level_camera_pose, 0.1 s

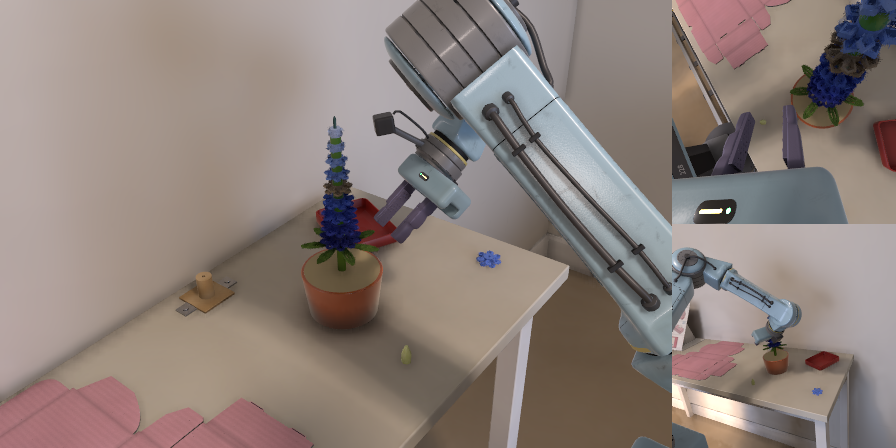R 43 489 793, -69 64 -33, -43 -1 90, 35. Camera 665, -2 53 85, 100 4 0
R511622448431564467457499590035

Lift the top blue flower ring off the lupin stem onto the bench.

R508612454430564467457499590035
